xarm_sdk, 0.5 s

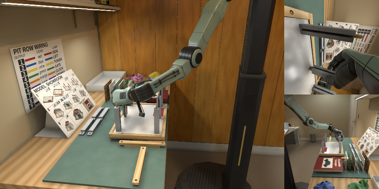R 520 370 136, 28 -82 -51, 95 31 2, 18, tips 20 37 149, 30 75 150, 9 75 150, -14 52 67. Base. Camera 26 1300 581, 36 -86 -36, -93 -37 -3
arm.set_servo_cartesian([520.3, 369.7, 136.2, 177.9, 59.5, 106.2])
arm.set_gripper_position(136)
arm.move_thumb(19.8, 37.4, 148.8)
arm.move_index(30.4, 75.3, 150.2)
arm.move_middle(8.6, 74.7, 149.8)
arm.move_ring(-14.2, 52.3, 67.0)
base.move(0.0, 0.0, 0.0)

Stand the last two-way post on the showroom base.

arm.set_servo_cartesian([519.6, 370.2, 127.4, 176.9, 60.2, 105.2])
arm.set_gripper_position(24)
arm.move_thumb(22.2, 57.8, 142.6)
arm.move_index(28.9, 64.9, 147.0)
arm.move_middle(8.0, 65.8, 146.0)
arm.move_ring(-14.2, 52.4, 67.0)
base.move(0.1, 0.0, 0.0)
